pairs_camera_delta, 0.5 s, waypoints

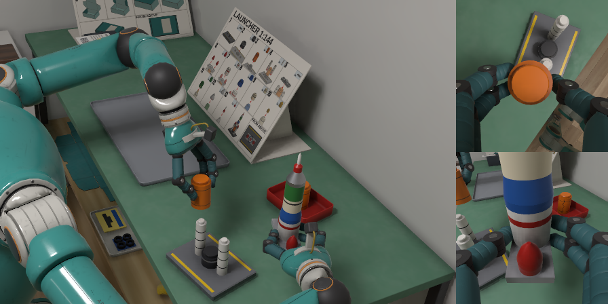R 119 160 1243, -18 -33 93, 98 -5 17, 36, tips 0 -28 145, 12 26 146, -12 25 146. L -59 72 1324, 29 90 34, -52 44 -73, 34, tips 0 25 145, 12 -26 146, -12 -26 147. Base. Camera 1742, 6 -83 -55

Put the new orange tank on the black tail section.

R: position x=+0 y=+0 z=+0 grip=-15 thumb thumb_x=+0 thumb_y=+13 thumb_z=-4 index index_x=+0 index_y=-11 index_z=-3 middle middle_x=+0 middle_y=-9 middle_z=-3 | L: position x=+31 y=+34 z=-48 rotation rx=-0.4 ry=+3.4 rz=+1.5 grip=-14 thumb thumb_x=+0 thumb_y=-10 thumb_z=-3 index index_x=+0 index_y=+6 index_z=-1 middle middle_x=+0 middle_y=+8 middle_z=-2 | base forward=+0 left=+0 turn_left=+0.0
